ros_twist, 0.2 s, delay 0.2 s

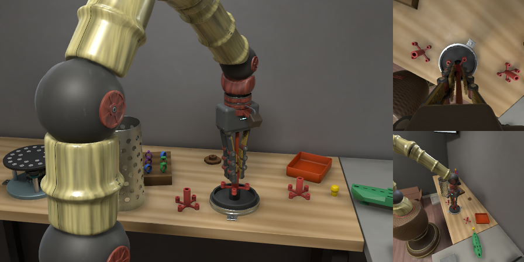R 442 -324 88, 1 -1 -100, 31 -95 1, 15. Base. Camera -527 -82 606, 91 -14 -38, -15 -99 0

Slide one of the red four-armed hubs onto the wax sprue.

twist: {linear: {x: 0.000, y: 0.000, z: 0.000}, angular: {x: 0.00, y: 0.00, z: 0.00}}
gripper: {position: 0.030}
cmd_vel: {linear: {x: 0.000, y: 0.000}, angular: {z: 0.00}}
